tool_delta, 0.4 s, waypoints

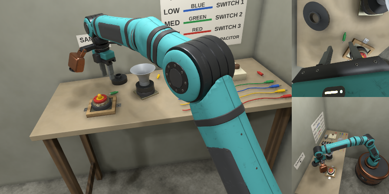R -222 416 853, -1 100 -1, 68 0 -73, 52. Camera 514, -6 55 84, 99 11 0

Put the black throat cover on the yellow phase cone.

R579446516500501498500
